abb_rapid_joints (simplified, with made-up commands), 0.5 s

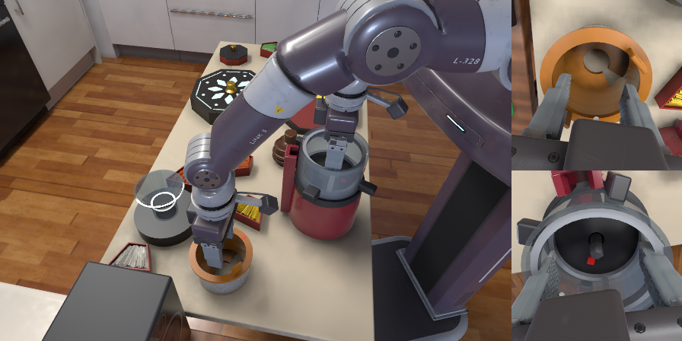R joints -35 23 27 113 0 18 58, 321 -4 193, -1 0 -100, -40 -92 1, 86. L joints -11 70 5 66 0 39 -15, 562 94 93, 0 0 -100, -44 -90 0, 54. Torso joints 780. Base. Camera 571 462 678, -14 -67 -72, -98 21 0
T_ROB_R: MoveAbsJ [-35.4,22.9,27.1,112.6,0.5,17.8,58.3], v10, fine, tool0;
T_ROB_R: g_MoveTo 85.8;
T_ROB_L: MoveAbsJ [-10.8,69.8,5.1,65.9,-0.2,39.2,-15.0], v10, fine, tool0;
T_ROB_L: g_MoveTo 53.8;
Set_torso [780.0];
Set_base [0.0,0.0,0.0];

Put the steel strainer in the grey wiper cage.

T_ROB_R: MoveAbsJ [-35.3,24.4,27.7,111.7,0.7,16.8,58.0], v20, fine, tool0;
T_ROB_R: g_MoveTo 68.6;
T_ROB_L: MoveAbsJ [-10.7,74.0,5.6,63.0,0.0,36.7,-15.2], v60, fine, tool0;
T_ROB_L: g_MoveTo 72.8;
Set_base [0.0,0.1,0.0];
